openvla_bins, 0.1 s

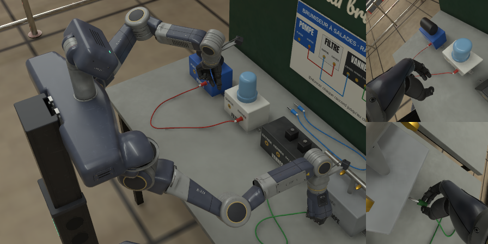R 438 298 1596, -10 39 91, 34 88 -34, 9, tips 15 35 124, 24 59 126, 6 59 125, -10 43 56, -22 42 51. L 123 -138 1748, 25 83 51, 33 42 -85, 25, tips 15 -27 124, 23 -66 125, 6 -66 125, -10 -40 66, -21 -39 59. Base. Camera 1393, -5 -72 -69

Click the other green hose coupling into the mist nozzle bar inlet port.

131 127 129 128 128 128 0 127 127 129 128 129 129 128 128 128 128 128 128 128 128 128 128 128 128 128 128 128 65 128 128 128 128 128 128 128 128 128 128 128 128 128 128 128 128 128 128
